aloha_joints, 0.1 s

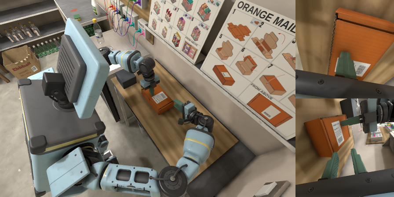R joints 132 47 -112 74 -6 63 -2, 607 -179 1016, 1 94 -35, 0 35 94, 30. L joints 122 14 -81 80 96 -87 157, 552 -13 967, 1 -24 -97, 100 1 1, 0. Torso joints 367. Base. Camera 235 -457 1713, 30 47 -83, 83 -55 -1
[2.134, 0.240, -1.410, 1.392, 1.668, -1.518, 2.743, 0.00, 2.296, 0.813, -1.948, 1.290, -0.107, 1.096, -0.030, 0.27, 0.367, 0.000, 0.000, 0.000]

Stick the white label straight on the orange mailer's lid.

[2.131, 0.240, -1.412, 1.391, 1.665, -1.516, 2.741, 0.00, 2.296, 0.812, -1.948, 1.289, -0.107, 1.097, -0.030, 0.27, 0.367, 0.000, 0.000, 0.000]
